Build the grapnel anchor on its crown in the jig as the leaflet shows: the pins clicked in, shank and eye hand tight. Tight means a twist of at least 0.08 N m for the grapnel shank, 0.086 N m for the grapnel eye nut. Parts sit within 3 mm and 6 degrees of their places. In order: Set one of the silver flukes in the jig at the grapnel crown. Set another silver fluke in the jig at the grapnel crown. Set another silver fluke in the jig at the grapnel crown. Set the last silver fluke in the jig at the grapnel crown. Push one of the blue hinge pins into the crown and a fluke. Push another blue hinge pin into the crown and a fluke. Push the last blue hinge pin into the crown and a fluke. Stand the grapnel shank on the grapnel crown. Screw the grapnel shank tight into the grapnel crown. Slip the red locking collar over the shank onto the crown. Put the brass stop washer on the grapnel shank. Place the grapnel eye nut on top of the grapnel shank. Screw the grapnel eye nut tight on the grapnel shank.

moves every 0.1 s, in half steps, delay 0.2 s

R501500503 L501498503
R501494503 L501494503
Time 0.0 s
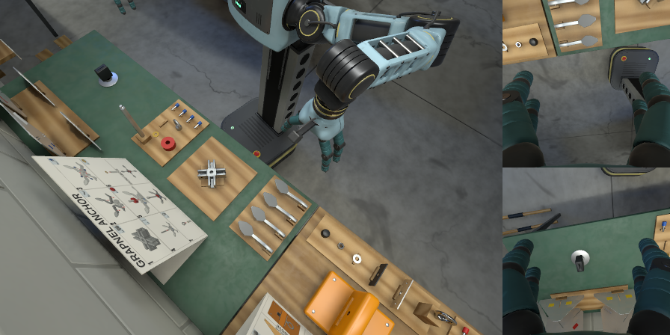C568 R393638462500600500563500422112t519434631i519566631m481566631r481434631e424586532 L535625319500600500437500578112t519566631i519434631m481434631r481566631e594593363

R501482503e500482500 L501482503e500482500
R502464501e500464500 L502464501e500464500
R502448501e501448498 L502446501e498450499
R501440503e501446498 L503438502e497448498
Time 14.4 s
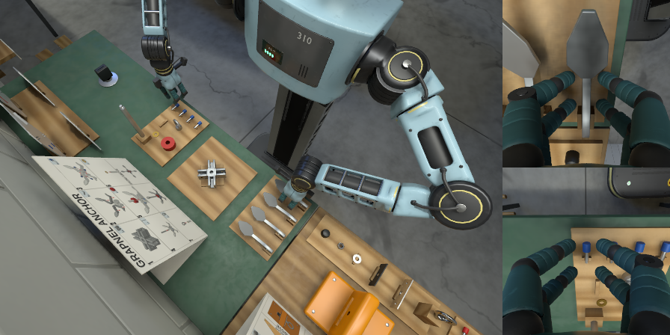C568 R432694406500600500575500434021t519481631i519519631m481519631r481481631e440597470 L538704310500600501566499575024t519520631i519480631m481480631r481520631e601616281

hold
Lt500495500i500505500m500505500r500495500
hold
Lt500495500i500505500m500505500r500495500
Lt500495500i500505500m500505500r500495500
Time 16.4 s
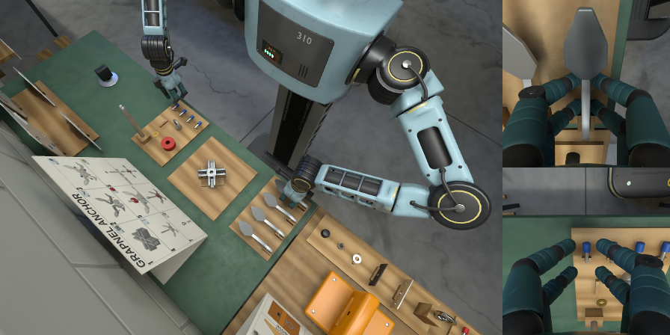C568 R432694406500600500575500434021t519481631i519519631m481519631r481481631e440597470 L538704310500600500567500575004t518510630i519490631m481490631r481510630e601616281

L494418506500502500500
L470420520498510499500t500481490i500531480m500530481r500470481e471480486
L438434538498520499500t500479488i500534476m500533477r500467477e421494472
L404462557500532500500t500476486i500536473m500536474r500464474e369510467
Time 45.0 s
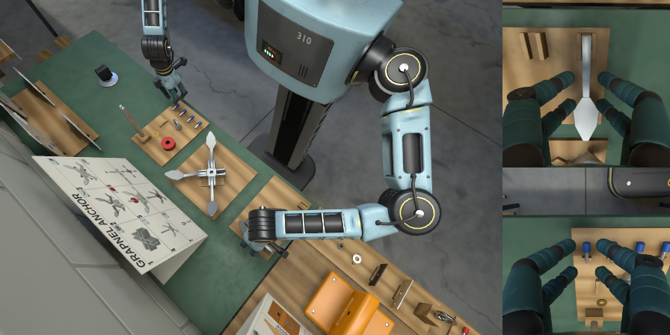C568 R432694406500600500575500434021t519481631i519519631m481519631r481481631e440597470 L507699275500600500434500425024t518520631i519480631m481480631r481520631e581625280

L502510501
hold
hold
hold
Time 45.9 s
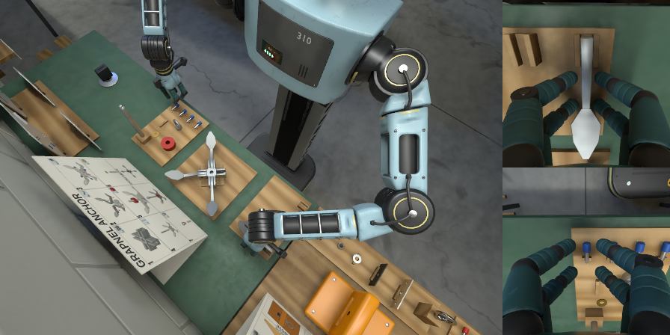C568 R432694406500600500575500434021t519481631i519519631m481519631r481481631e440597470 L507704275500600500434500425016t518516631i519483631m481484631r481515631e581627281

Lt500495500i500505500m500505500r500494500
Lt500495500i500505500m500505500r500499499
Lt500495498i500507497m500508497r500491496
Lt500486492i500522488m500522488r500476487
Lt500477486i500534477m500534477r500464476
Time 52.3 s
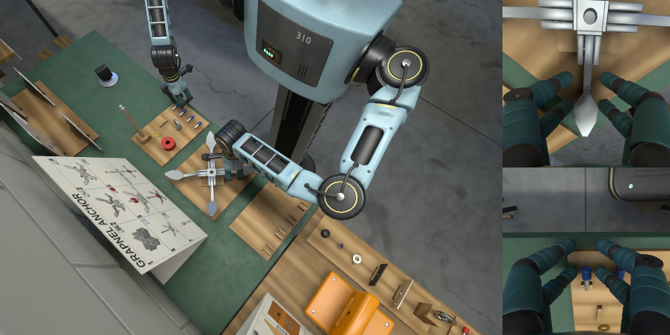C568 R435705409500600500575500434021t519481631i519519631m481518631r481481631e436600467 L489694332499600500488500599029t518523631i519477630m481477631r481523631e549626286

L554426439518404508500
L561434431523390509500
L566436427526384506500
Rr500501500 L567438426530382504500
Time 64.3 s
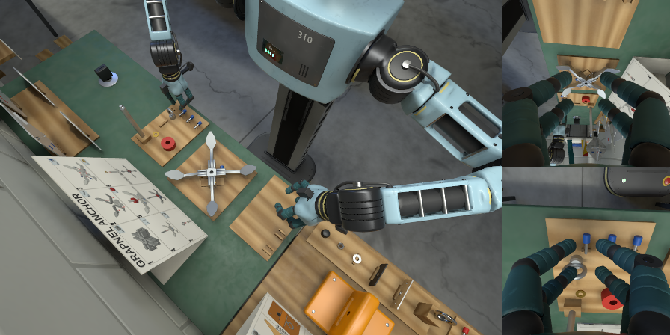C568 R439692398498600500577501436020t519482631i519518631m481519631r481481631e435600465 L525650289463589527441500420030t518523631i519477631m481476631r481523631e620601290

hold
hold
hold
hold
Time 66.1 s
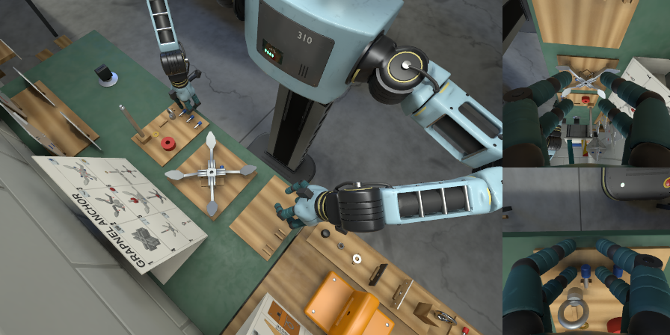C568 R443705402500600500574500433020t519482631i519518631m481519631r481481631e433603462 L525650289463589527441500420030t518523631i519477631m481476631r481523631e620601290

hold
Rt500505500i500495500m500495500r500504500
hold
Rt500505500i500495500m500495500r500504500
Rt500505500i500495500m500495500r500504500
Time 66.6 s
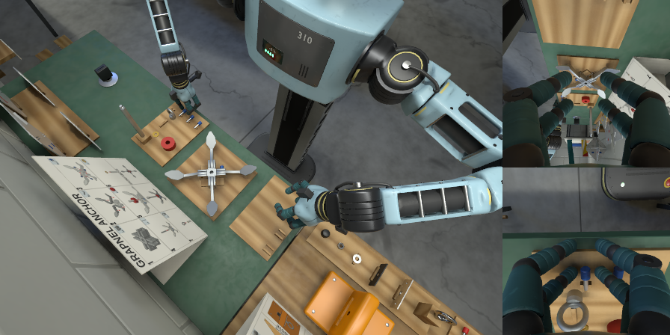C568 R443705402500600499574500433016t519484631i519516631m481517631r481482631e432603462 L525650289463589527441500420030t518523631i519477631m481476631r481523631e620601290

Rt500505500i500495500m500495500r500504500
Rt500505500i500495500m500495500r500504500
Rt500505500i500495500m500499500r500499500
Rt500505500i500495500r500499500
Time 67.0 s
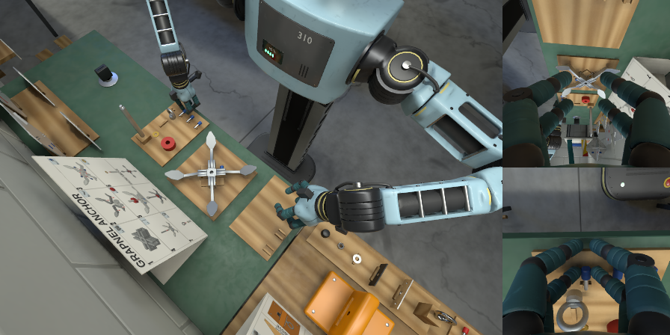C568 R443705402500600499574500433004t519490631i519511631m481513631r481486631e432603462 L525650289463589527441500420030t518523631i519477631m481476631r481523631e620601290

Rt500501499i500497498m500495498r500504498
Rt500503497i500493496m500490496r500510496
Rt500506496i500488494m500485494r500515495
Rr500514495
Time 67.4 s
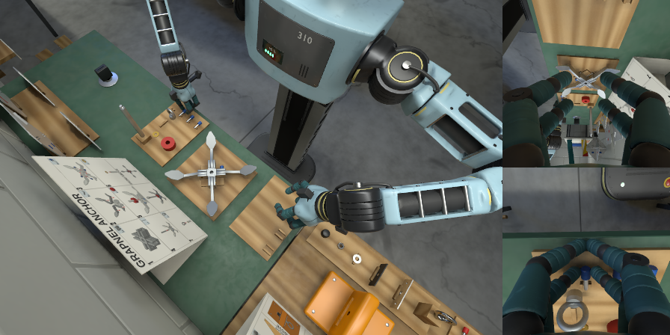C568 R443705402500600499574500433000t519493631i519507631m481512631r481486631e432603462 L525650289463589527441500420030t518523631i519477631m481476631r481523631e620601290

Ri500490495
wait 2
R502490501
R500476500
R496450495
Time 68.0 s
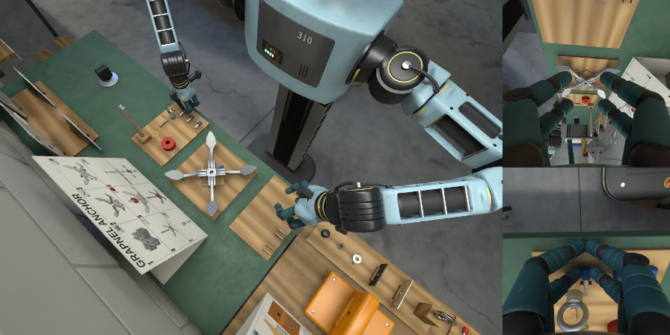C568 R443705402500600499574500433000t519494630i519505630m481511631r481488631e432603462 L525650289463589527441500420030t518523631i519477631m481476631r481523631e620601290

R493432489500496500500e521484524
R490426469496476500500e516488516
R494432448490450501500e503498502
R501452424482416503500
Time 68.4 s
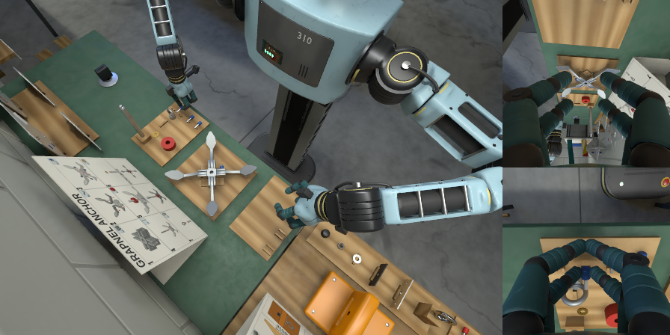C568 R442696401500600499575500434000t519494630i519505630m481511631r481488631e435601465 L525650289463589527441500420030t518523631i519477631m481476631r481523631e620602290

R510472408477390507500
R515486400471376513500
R517490396470374520500
R516490394469374526500
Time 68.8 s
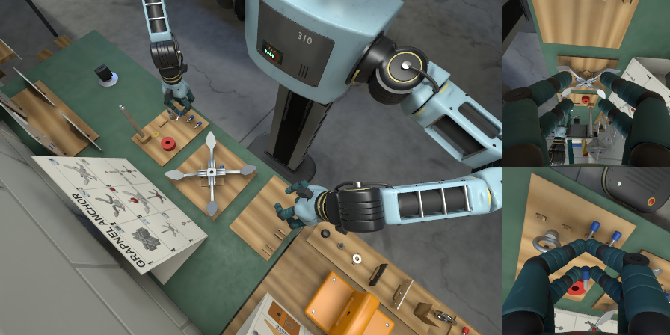C568 R442688387501599489598497482000t519494630i519505630m481511631r481488631e433602463 L525650289463589527441500420030t518523631i519477631m481476631r481523631e620602290

R515488395468374530500e467518441
R513488394468374535500
R513488394469376542500
R514492397468382546500
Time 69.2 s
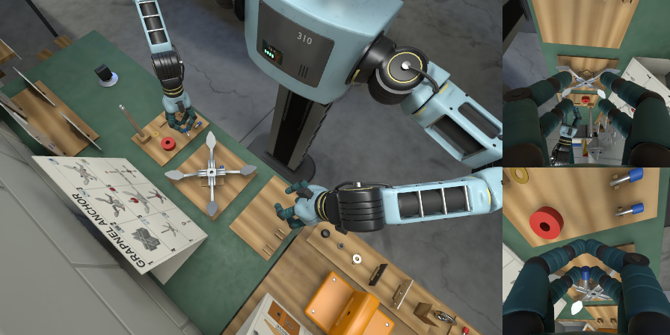C568 R445687367502596471582515556000t519494630i519505630m481511631r481488631e427606453 L525650289463589527441500420030t518523631i519477631m481476631r481523631e620602290

R514498401467390548500
R514520420474412540500e483520439
R514542441479436532500e488522442
R511564465489464519500
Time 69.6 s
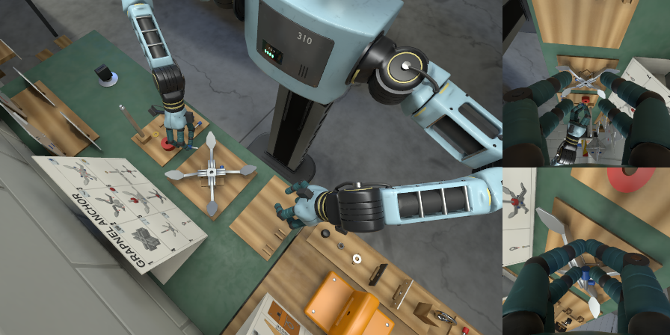C568 R447686348503590456518543588000t519494630i519505630m481511631r481488631e422609442 L525650289463589527441500420030t518523631i519477631m481476631r481523631e620601290

R511574481
R512568488
R513552489
R510530492
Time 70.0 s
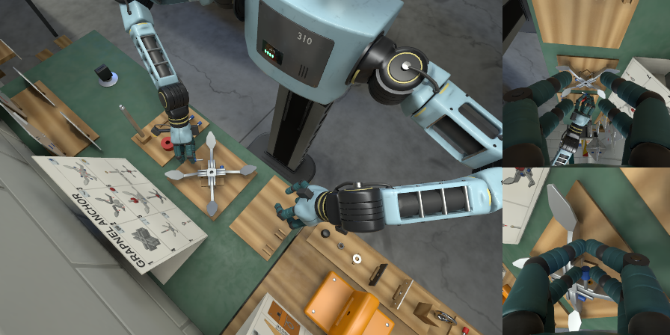C568 R449697341504587451494549587000t519494630i519505630m481511631r481488631e421613432 L525650289463589527441500420030t518523631i519477631m481476631r481523631e620602290

hold
R502502501
hold
hold
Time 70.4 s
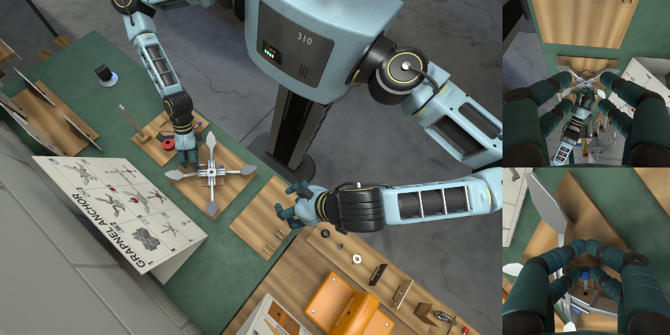C568 R450702339504587451494549587000t519494630i519505630m481511631r481488631e421618428 L525650289463589527441500420030t518523631i519477631m481476631r481523631e620601290

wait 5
R502498504
R503498502
R505498503
R508498502
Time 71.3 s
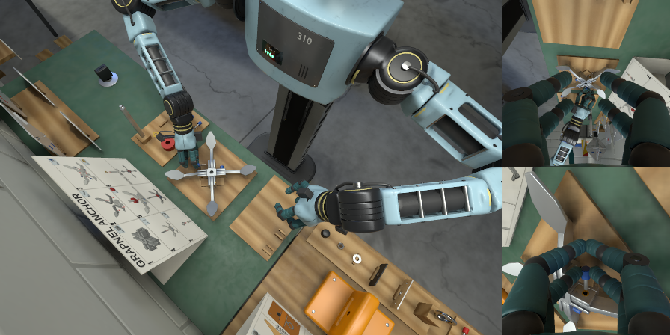C568 R451702340504587451494550587000t519494630i519505630m481511631r481488631e421618428 L525650289463589528441500420030t518523631i519477631m481476631r481523631e620602290

R508498502
R508498502
R508500502
R510500503
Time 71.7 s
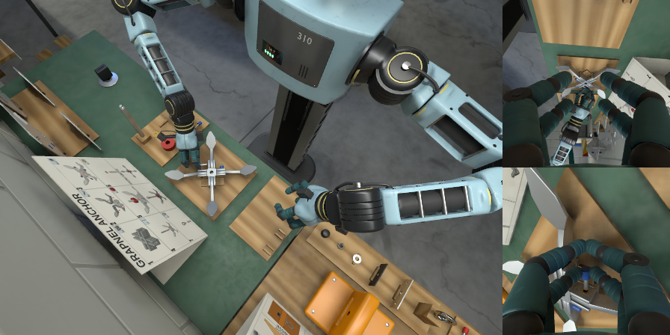C568 R452702340504587451494550587000t519494630i519505630m481511631r481488631e421618428 L525650289463589528441500420030t518523631i519477631m481476631r481523631e620602290

hold
hold
R502498501
hold
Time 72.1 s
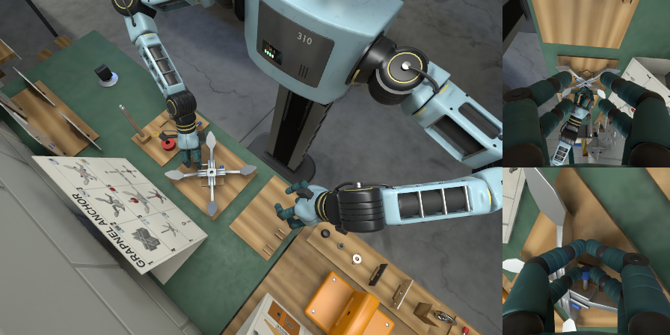C568 R453702340504587451494549587000t519494630i519505630m481511631r481488631e421618428 L525650289463589528441500420030t518523631i519477631m481476631r481523631e620602290

hold
R506500501
R508500502
R512500503
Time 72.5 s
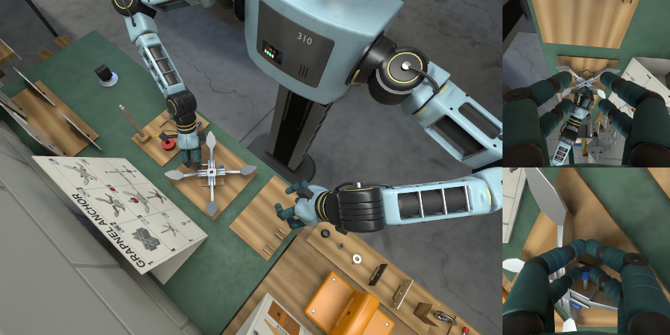C568 R453702340504587451494550587000t519494630i519505630m481511631r481488631e421618428 L525650289463589528441500420030t518523631i519477631m481476631r481523631e620602290

R511498502
R508500502
R505500503
hold
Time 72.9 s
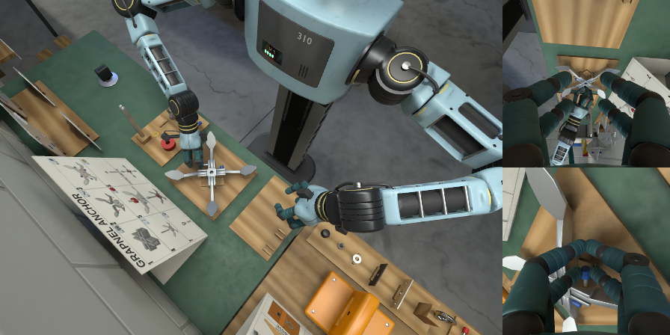C568 R455702340504587451494550587000t519494630i519505630m481511631r481488631e421619428 L525650289463589528441500420030t518523631i519477631m481476631r481523631e620602290

hold
Rt500512494i500482490m500478489r500522489
Rt500519489i500472481m500468480r500532480
R506500501t500520488i500471479m500467478r500534478
R511500502
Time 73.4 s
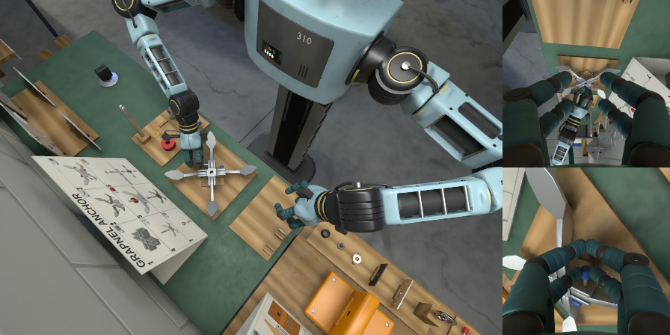C568 R455702340504587451494550587000t519494630i519505630m481510631r481488631e421619428 L525650289463589527441500420030t518523631i519477631m481476631r481523631e620601290

R514500504i500471479m500467478
R514500504
R514500504
R515500502
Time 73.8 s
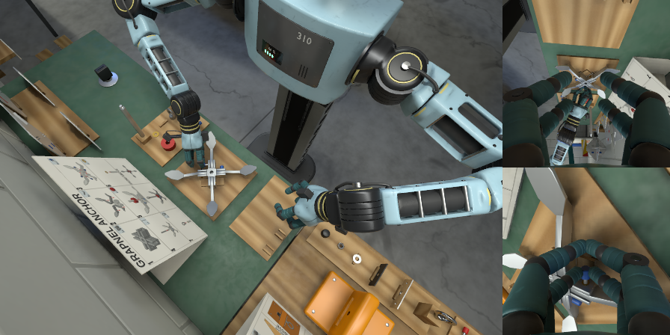C568 R456702340504587451494550587000t519495629i519505630m481510631r481488631e421620427 L525650289463589527441500420030t518523631i519477631m481476631r481523631e620601290

R517500503
R520500502
R520500502
hold
